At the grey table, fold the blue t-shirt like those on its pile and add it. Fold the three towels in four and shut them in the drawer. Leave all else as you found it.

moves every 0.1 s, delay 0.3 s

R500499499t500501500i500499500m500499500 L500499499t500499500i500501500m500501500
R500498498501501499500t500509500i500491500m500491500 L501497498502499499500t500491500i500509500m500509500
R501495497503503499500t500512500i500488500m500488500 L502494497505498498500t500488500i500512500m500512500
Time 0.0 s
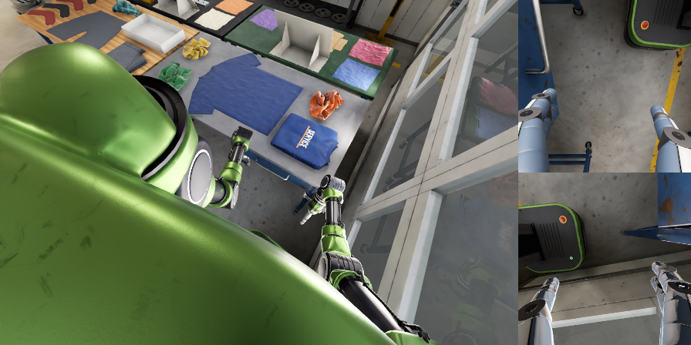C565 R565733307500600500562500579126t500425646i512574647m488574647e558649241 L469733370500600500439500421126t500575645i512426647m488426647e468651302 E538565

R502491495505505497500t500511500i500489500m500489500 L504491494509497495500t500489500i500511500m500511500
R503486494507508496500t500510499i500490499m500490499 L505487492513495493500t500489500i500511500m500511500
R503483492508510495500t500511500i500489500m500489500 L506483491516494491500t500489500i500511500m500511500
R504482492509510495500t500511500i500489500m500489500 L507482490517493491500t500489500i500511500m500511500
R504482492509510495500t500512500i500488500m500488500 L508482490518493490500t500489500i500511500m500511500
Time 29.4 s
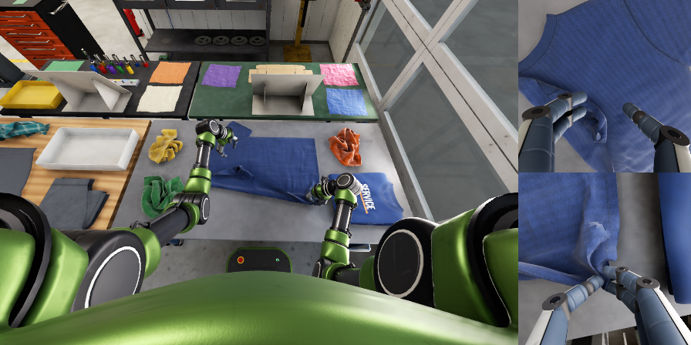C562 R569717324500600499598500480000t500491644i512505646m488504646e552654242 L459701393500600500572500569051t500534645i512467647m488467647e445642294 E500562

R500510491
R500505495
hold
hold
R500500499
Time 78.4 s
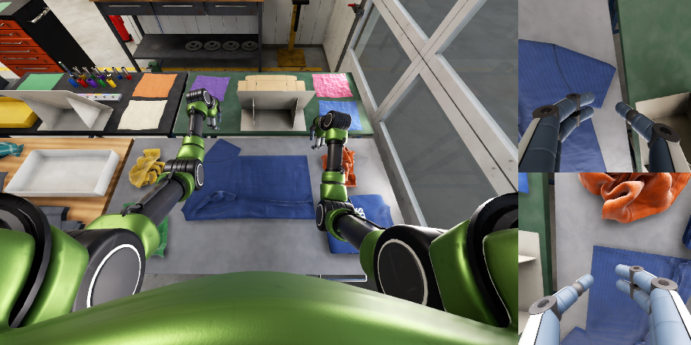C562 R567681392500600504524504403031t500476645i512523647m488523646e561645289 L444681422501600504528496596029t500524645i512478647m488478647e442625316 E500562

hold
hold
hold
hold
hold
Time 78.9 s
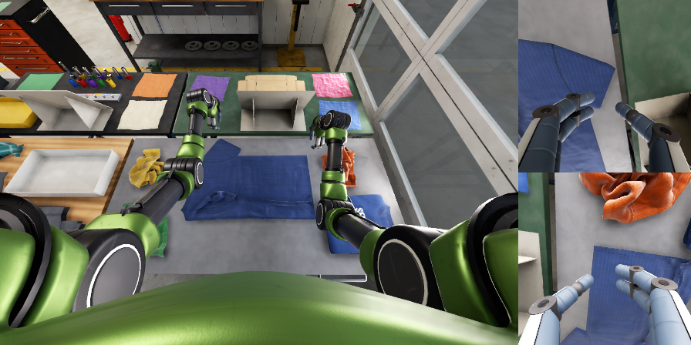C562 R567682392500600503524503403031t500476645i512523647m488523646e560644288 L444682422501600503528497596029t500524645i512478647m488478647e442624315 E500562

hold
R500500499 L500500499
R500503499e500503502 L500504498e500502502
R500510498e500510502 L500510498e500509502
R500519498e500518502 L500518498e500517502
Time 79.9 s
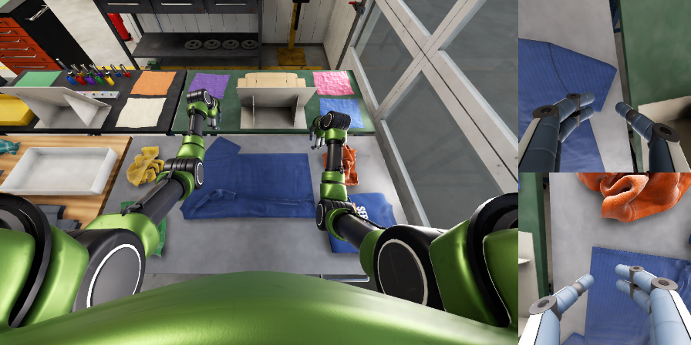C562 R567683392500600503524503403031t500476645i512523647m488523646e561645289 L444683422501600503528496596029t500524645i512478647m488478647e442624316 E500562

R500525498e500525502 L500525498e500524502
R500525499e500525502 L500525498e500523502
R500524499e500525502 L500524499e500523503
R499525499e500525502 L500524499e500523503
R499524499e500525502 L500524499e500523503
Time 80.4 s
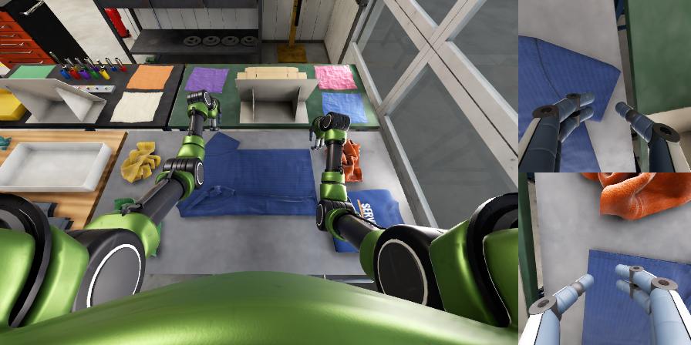C562 R567683392500600504524503403031t500476645i512523647m488523646e561645288 L444683422501600504528496596029t500524645i512478647m488478647e442624316 E500562

R500522499e500525503 L500521499e500523502
R500516499e500522503 L499516499e500522502
hold
hold
hold
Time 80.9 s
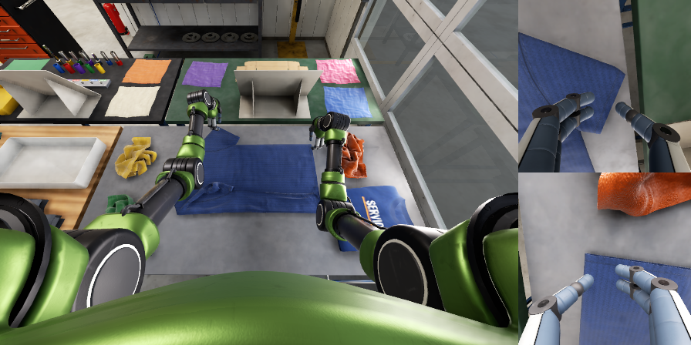C562 R567682392500600503524503403031t500476645i512523647m488523646e561645289 L444682422501600504528496596029t500524645i512478647m488478647e442624316 E500562

hold
R500502499 L500501499
R498511503499499500500 L497510502499500500500
R495521507498499500500 L493521504498499500500
R493529511497498500500 L489529506497498501500
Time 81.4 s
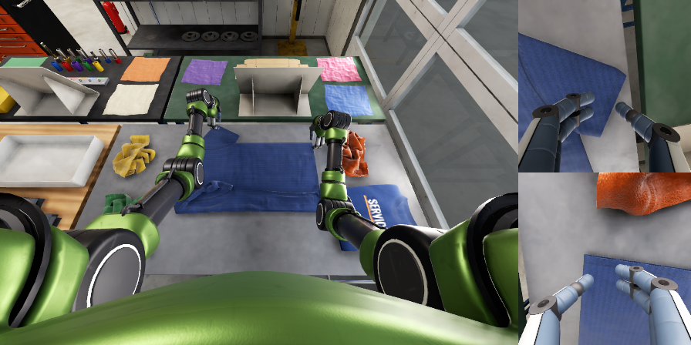C562 R567681392500600504524504403031t500476645i512523647m488523646e561644289 L444682422501600504528496596029t500524645i512478647m488478647e442624316 E500562

R493530511 L489530506
R495522508 L492521504498499501500
R498510503500499500500
hold
hold
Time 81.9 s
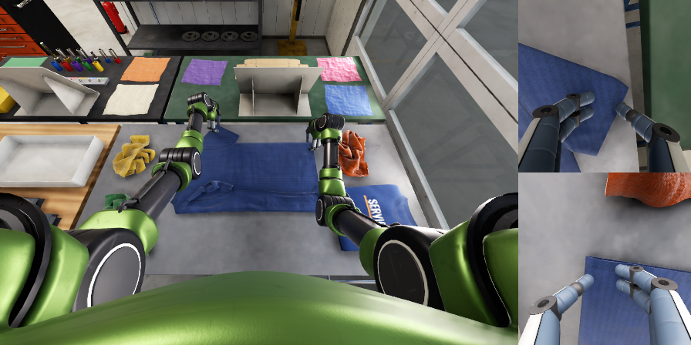C562 R565692396500600500525500403031t500476645i512523647m488523646e560642292 L440692424500600500526500597029t500524645i512478647m488478647e441616322 E500562

R500500499
hold
hold
R500499499
hold
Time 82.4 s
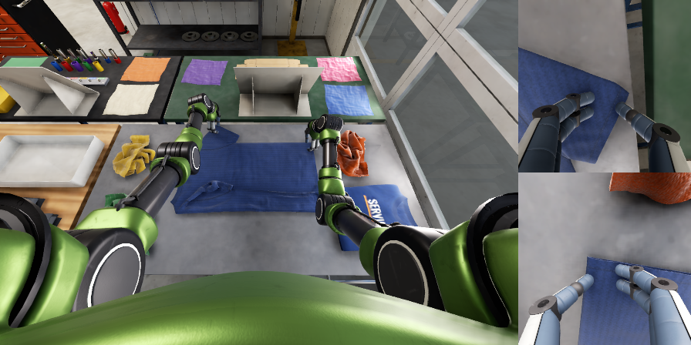C562 R565693396500600500526500403031t500476645i512523647m488523646e560642293 L440693425500600500526500597029t500524645i512478647m488478647e440614324 E500562

L500498496
hold
hold
L500498498
hold
hold
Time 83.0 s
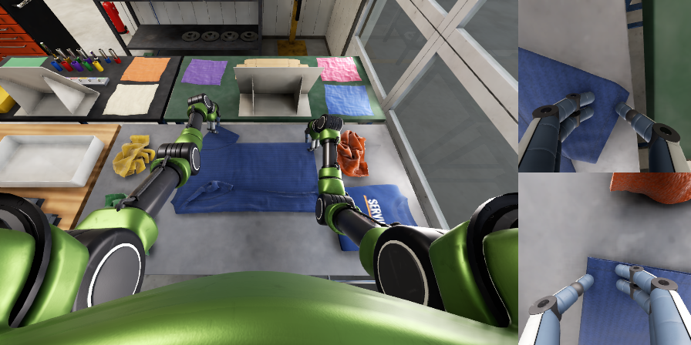C562 R565693396500600500526500403031t500476645i512523647m488523646e560642293 L440693424500600500526500597029t500524645i512478647m488478647e440615323 E500562

R500500499 L500499498
R500501499 L500500498
R500503499 L500502498
R500504499 L500503498
R500504499 L500503498
R500504499 L500503498
R500504499 L500503498
L500503498
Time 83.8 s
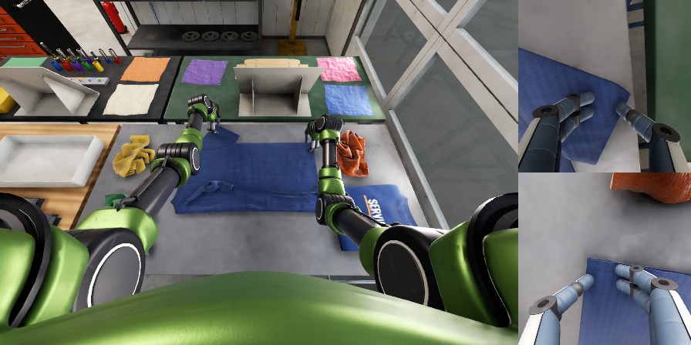C562 R565694396500600500526500403031t500476645i512523647m488523646e560642293 L440694424500600500526500597029t500524645i512478647m488478647e440615324 E500562

Ri500500501m500500501 Lm500499500
Li500499500
hold
L500503497
R500503499500500500500
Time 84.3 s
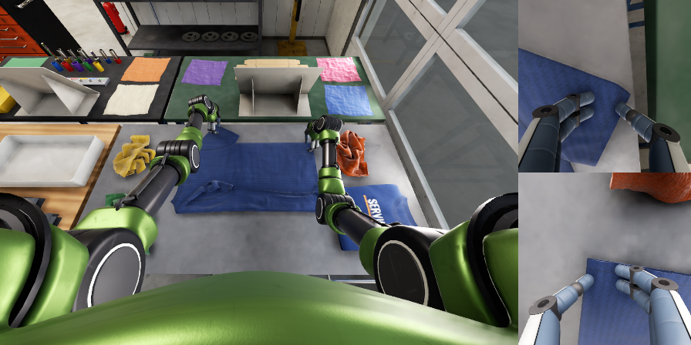C562 R565694397500600500526500403030t500476645i512523646m488523646e560642294 L440694425500600500526500597029t500524645i512477646m488477646e440613325 E500562

Lt500501501
hold
Rt500505500i500495500m500495500 Lt500496500i500504500m500504500
R500503498 L500503496t500495500
R500503496m500495500 L499503495i500504500m500505500
R501503495t500505500i500496500m500495500 L499503493t500495500i500504500m500504500
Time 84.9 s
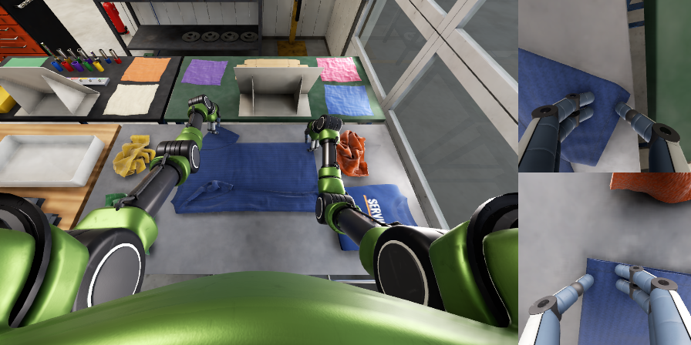C562 R565694397500600500526500403030t500476645i512523646m488523647e560642294 L440694425500600500526500597029t500524645i512477646m488477646e440614325 E500562

R501502495t500505500i500496500m500496500 L499502493t500496500i500504500m500504500
R501502494m500496500 L499502493t500496500i500504500m500504500
R501503494t500505500i500497501m500496501 L499503493t500496500i500504500m500504500
R501503494t500505500i500497501m500496501 L499503493t500496501i500504501m500504501
R501503494i500497501m500496501 L499503493t500496501i500504501m500504501
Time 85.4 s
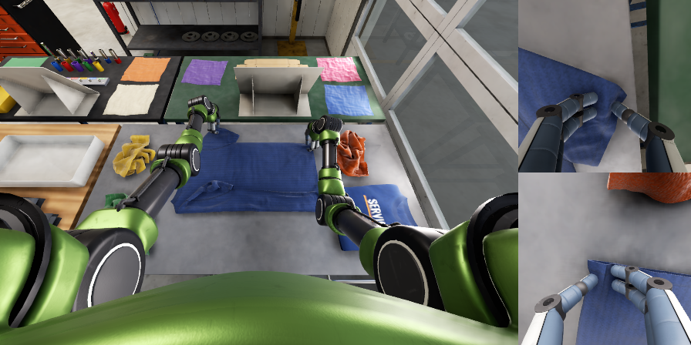C562 R565694396500600500526500403015t500483645i512516646m488516646e560643293 L440694424500600500526500597016t500517645i512483646m488483646e440617323 E500562

R501503495t500505500i500497501m500496500 L499503493t500496501i500504501m500504501
R501503495t500505500i500497501m500496500 L499503493t500495500i500505500m500505500
Rt500505500i500497500m500496500 L499504494t500494500i500505500m500505500
Rt500505500i500496500m500496500 Lt500494500i500505500m500505500
Rt500501499i500496500m500495500 Lt500497500i500505500m500505500
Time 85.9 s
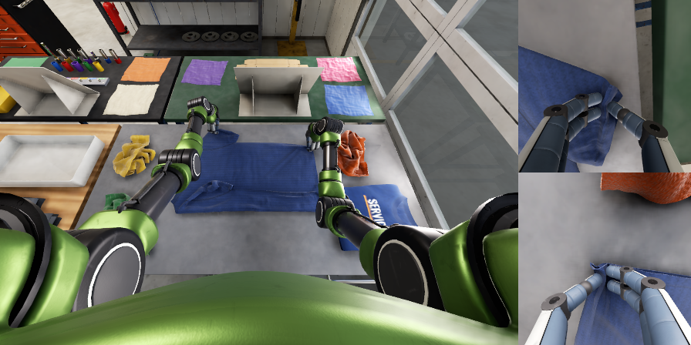C562 R566694394500600500526500403003t500489645i512510646m488509646e560644291 L439694422500600500526500597005t500511646i512489647m488490647e440620320 E500562

Rm500495500 Lt500500499i500506500m500506500
Rt500501499i500495500m500494500 L500504497i500507499m500507499
Ri500495500m500499499 Lt500496499i500503499m500502499
Rt500502499i500495500 L500503498t500486494i500509495m500508495
Rt500503499i500498499m500497499 Lt500477489i500515492m500515492
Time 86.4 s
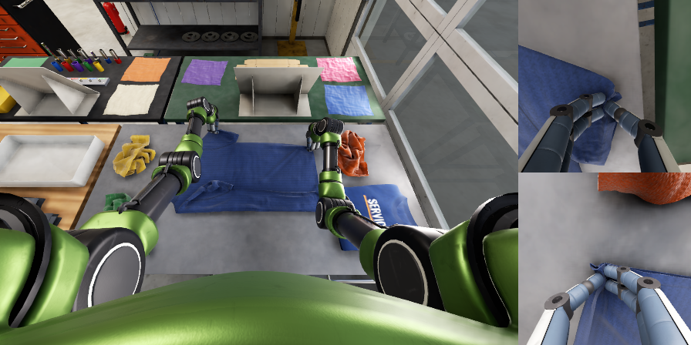C562 R566694394500600500526500403000t500489646i512507647m488506647e560644291 L439694422500600500526500597000t500509646i512494648m488494648e440620320 E500562

Rt500513494i500492496m500489496 Lt500473484i500520489m500520489
Rt500522489i500486492m500482492
Rt500527485i500481490m500479489
Lm500519490
Rt500525486
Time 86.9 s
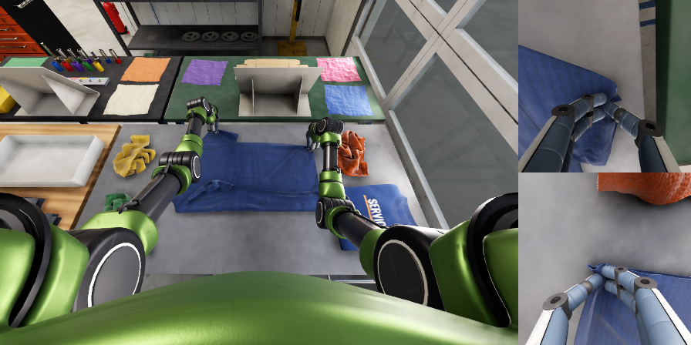C562 R566694394500600500526500403000t500489646i512504646m488505647e560644291 L439694422500600500526500597000t500507645i512495647m488495646e440620320 E500562

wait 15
L500502498
R499500498501500500500 L500497496501500499500
R500497496502500500500 L500491493503500499500
R500493495504500500500 L500481489505500500500
R500489494506500500500 L500472485506500500500
R500485493507500500500 L500467483507500500500
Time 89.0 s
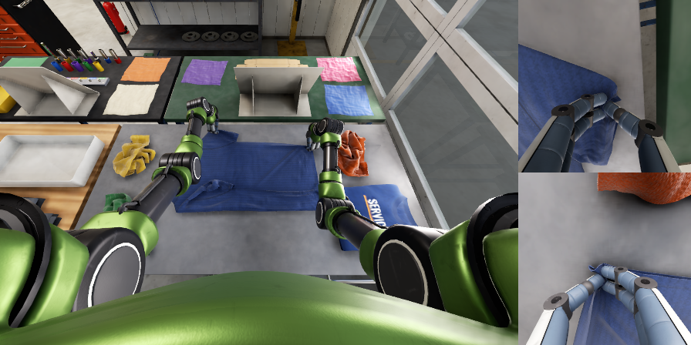C562 R566694393500600501526501403000t500490645i512504646m488503646e560644289 L439693420500600501526499597000t500507645i512495647m488496646e440623317 E500562

R500485492507500500500 L499466482507500500500
R501486492507500500500 L499468481507500500500
R501487491507500500500 L499470478506500500500
R501489490507500500500 L500474474506500500500
R500491488507500500500 L500477470506500500500
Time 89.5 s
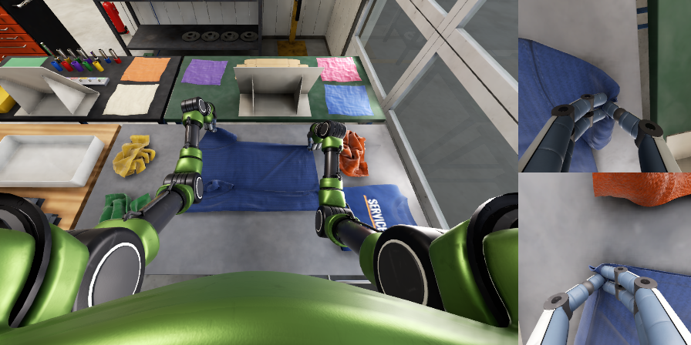C562 R566689391500599510526510404000t500491645i512504646m488503646e560647283 L439680414500599511526489596000t500507645i512495647m488496646e441634305 E500562

R500493486507500500500 L500479468506500500500
R500494485507500500500 L499481467506500500500
R501495485507500500500 L499482467506500499500
R501495486507500500500 L499483467506500499500
R501495486507500500500 L499482467506500500500
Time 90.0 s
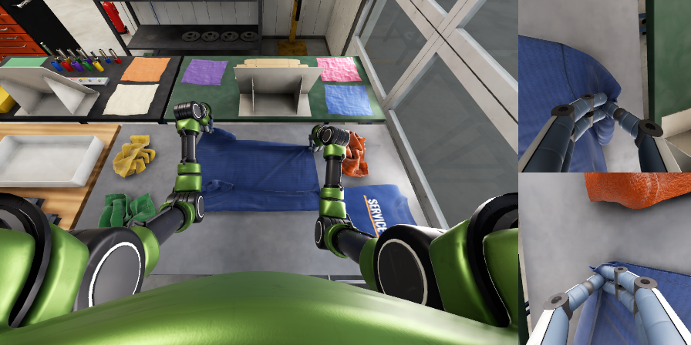C562 R566685386500598521526520406000t500491645i512504646m488503646e559650274 L439671403500598520526480595000t500507645i512495647m488496646e441643292 E500562

R500495486507500500500 L499482467505500500500
R500495485507500500500 L499483467505500500500
R500495485508500500500 L499484466505499500500
R500497485508500500500 L499488465505499500500
R501499485508500500500 L499492464505499500500
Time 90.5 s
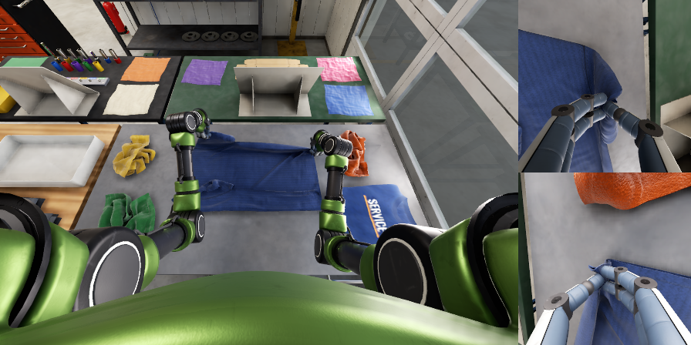C562 R566683381500595531526530408000t500491645i512504646m488503646e558653264 L438663389500596529526472592000t500507645i512495647m488496646e442649278 E500562

R501501485507500500500 L500498464504499500500
R500502486507500500500 L500503464503499499500
R500503487507500500500 L500507464503499499500
R500505487507500500500 L500510465503498499500
R500505486507500500500 L500511464
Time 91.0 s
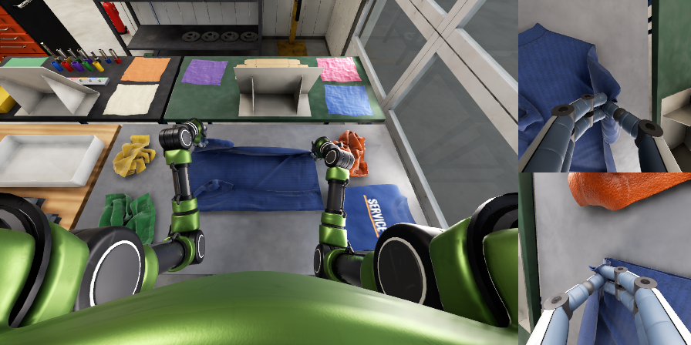C562 R567683376500591541526540412000t500491645i512504646m488503646e556654253 L438661375500594535524466591000t500507645i512495647m488496646e443653263 E500562

R500505486507500500500 L500511465502498499500
R500505486507500500500 L500511465502498499500
R500505487507500500500 L500513465502498499500
R500505488506500500500 L500516467502498500500
R500506489505501500500 L500519469
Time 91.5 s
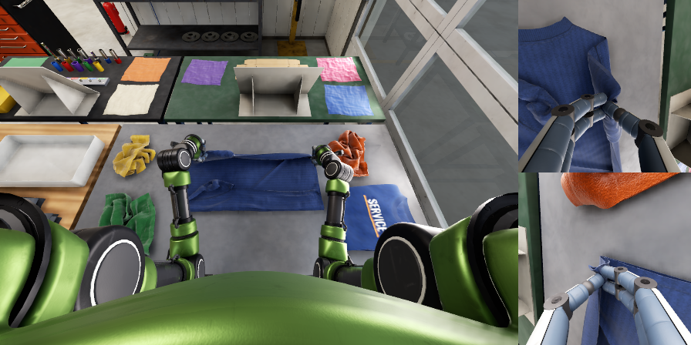C562 R566685370499587550526548416000t500491645i512504646m488503646e554654244 L438665361500592539521462590000t500507645i512495647m488496646e445654244 E500562

R500507490504501500500 L500522471501499500500
R500508491503500500500 L500524473500499499500
R500508492503500500500 L500525474500498499500
R499508492 L500525475
R499506493502500500500 L500522478
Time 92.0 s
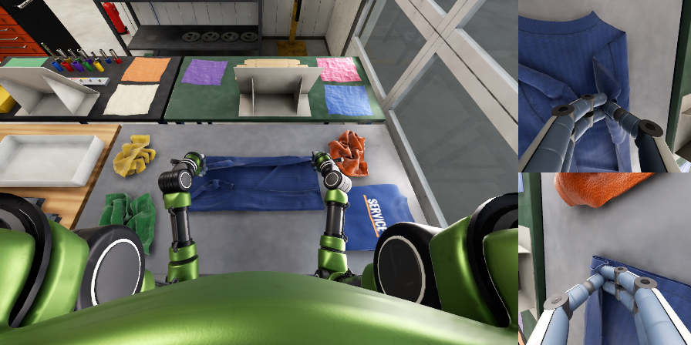C562 R566687366500583556526554420000t500491645i512504646m488503646e553653237 L438673348500591541519460590000t500507645i512495647m488496646e448652227 E500562

R499505494502500500500 L500517482500499500500
L500510489
R500501498
L500501498
hold
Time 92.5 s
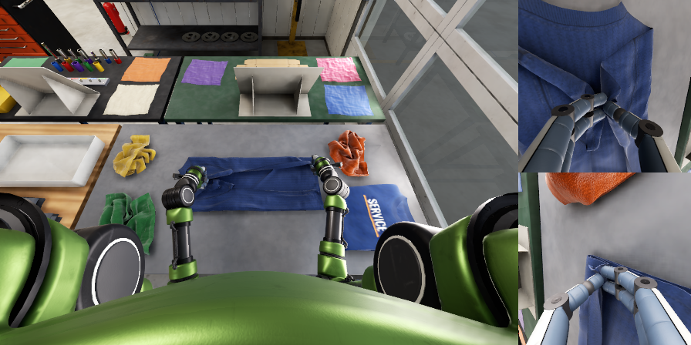C562 R566690364500581558525557422000t500491645i512504646m488503646e552653234 L439682340500591540517460590000t500507645i512495647m488496646e450649217 E500562

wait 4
L500500501
L500501501
hold
hold
hold
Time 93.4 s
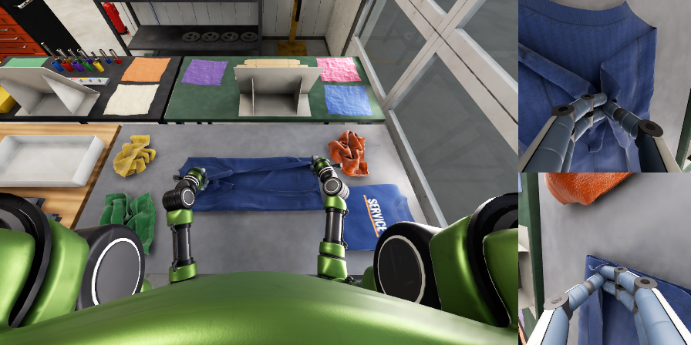C562 R566690364500581559526557422000t500491645i512504646m488503646e552653233 L439682340500591540517460590000t500507645i512495647m488496646e450649217 E500562

R500500497 L500501496
R500500495 L500503493
R500501491 L499506489
R500501488 L499508486
R501502486500500499500 L499509484
R501502486 L500509483501500499500
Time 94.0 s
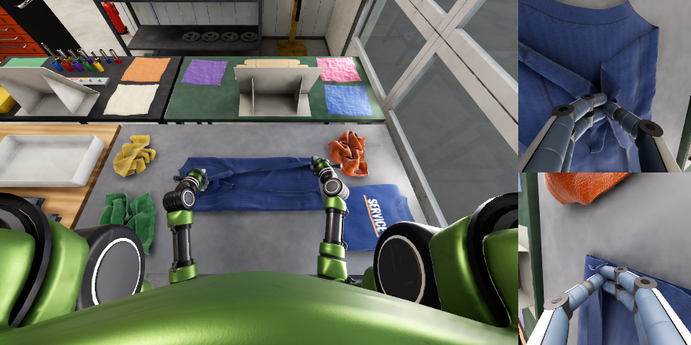C562 R566690363500581559526557422000t500491645i512504646m488503646e552653232 L439684338500591540517460590000t500507645i512495647m488496646e451648215 E500562

R501502489 L500508485
R500502491 L500507488
hold
hold
hold
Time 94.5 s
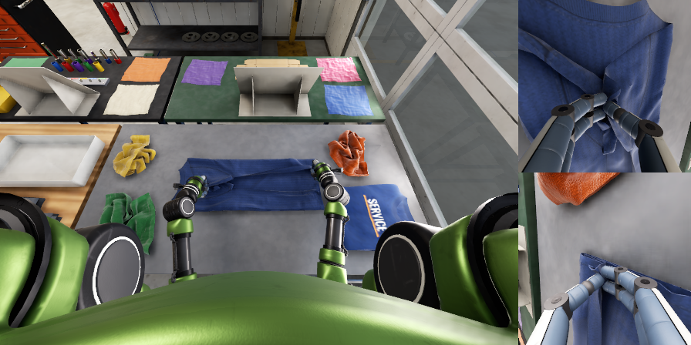C562 R566691358500581559526556422000t500491645i512504646m488503646e550652228 L438687332501591541517459590000t500507645i512495647m488496646e453645209 E500562

hold
R500499499
Rt500520488i500486492m500485492 L500499499t500480488i500516491m500515492
R500498499t500506495i500500497m500499497 L500498499t500495495i500502496m500501497
R500497499t500491500i500514500m500514500 L500497499t500511500i500488499m500487500
R500496500t500486501i500518501m500518501 L500496499t500516501i500484500m500483501
Rt500484502i500519502m500520502 L500496500t500519502i500482501m500481501
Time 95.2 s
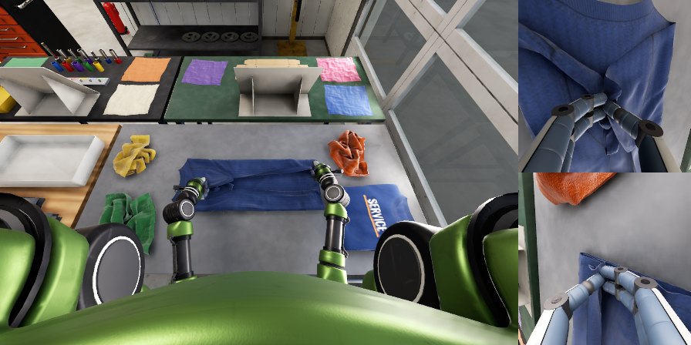C562 R566691357500581559526556422000t500491645i512504646m488504646e550652227 L438688332501591541517459590000t500507645i512494646m488495646e453645209 E500562

R500497500t500491501i500510501m500511501 L500497500t500511501i500490501m500490501
R500497499i500503500m500504500 L500497500t500504500m500496500
R500496499 L500497499t500499500i500500501
R500496499t500501500m500499500 L500497499i500501500
L500497499i500501500m500501500
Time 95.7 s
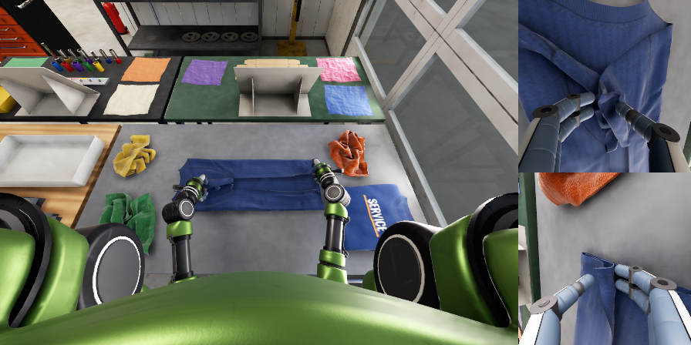C562 R566690357500581559526556422030t500476645i512523647m488523647e550652227 L438686332501591541517459590030t500524645i512477646m488477647e453645209 E500562

R500498500
hold
hold
hold
R500499499
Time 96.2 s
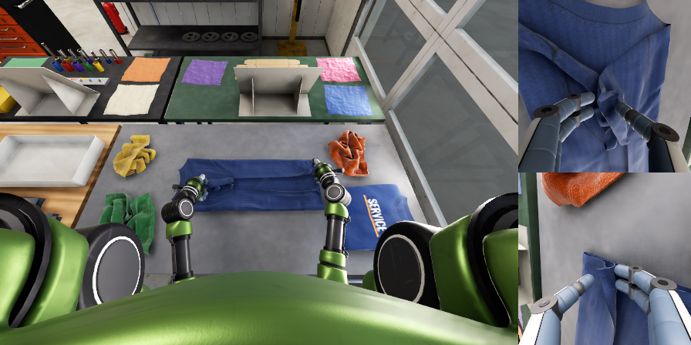C562 R567689357500581559526556422028t500477645i512522646m488522647e550652227 L439685332501591541517459590028t500523645i512478647m488478647e453645209 E500562

R500498499 L500498499
R499492498498499500500 L499492499497500501500
R499484497495499500500 L499484499494500501500
R499473496491498500500 L498475502491501501500
R499465496488498500500 L497470506489502501500
R499463497485496499500 L493470515488504502500
R498465498484495498500 L490474523489506502500
R498471500486495497500 L489480525491506502500
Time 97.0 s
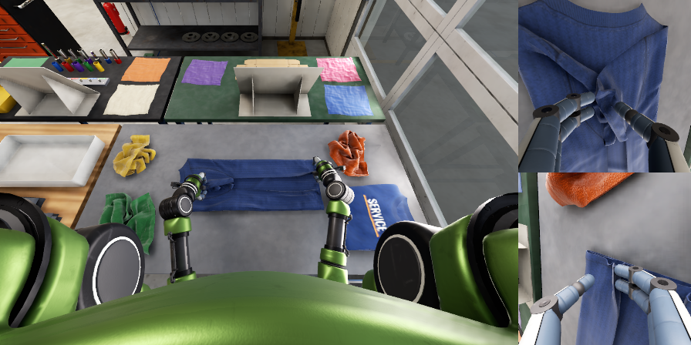C562 R566683357499585553528551419028t500477645i512522646m488522647e551652230 L438680332500594535518466592028t500523645i512478647m488478647e452648214 E500562

R498478500489496497500 L491485521493505501500
R499487499 L495491512
hold
hold
hold
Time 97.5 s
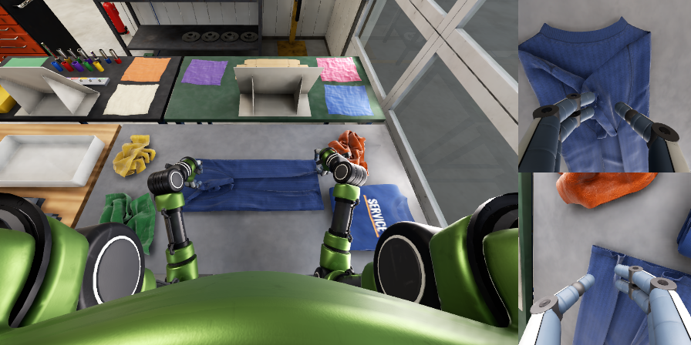C562 R565671355500593536534534412028t500477645i512522646m488522647e554654241 L434671340500598521525479595028t500523645i512478647m488478647e448653234 E500562

hold
hold
hold
R500498499 L500499499
R500494499e500495501 L500494499e500495500
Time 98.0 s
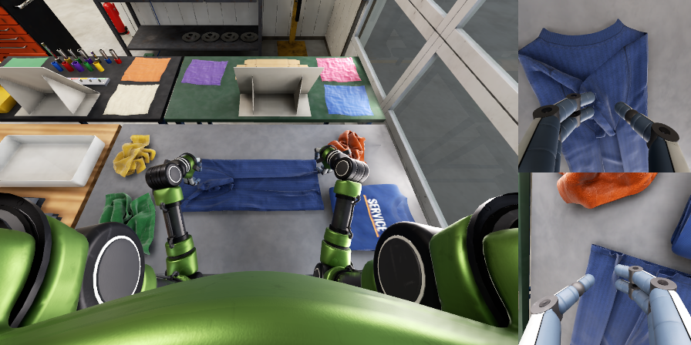C562 R565670355500594535535533412028t500477645i512522646m488522647e554654242 L434670341500598521526480595028t500523645i512478647m488478647e448653235 E500562

R500486499e500487501 L500486499e500487500
R500477499e500479502 L500477499e500479501
R500470499e501475503 L500470499e500475502
R500468499e501474503 L500468499e499474503
R500470499e501474502 L500470499e500474502
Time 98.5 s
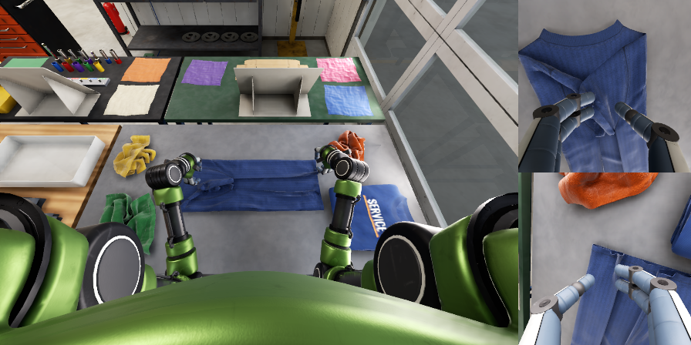C562 R565670355500594535535533412028t500477645i512522646m488522647e554653242 L434670341500598521526480595028t500523645i512478647m488478647e448652235 E500562

R500472499e500474502 L500472499e500474501
R500474499e500474501 L500474499e500474500
R500475499e500474500 L500475499e500474499
R500480499e500474498 L500480499e501473497
Re500481498 Le501481497
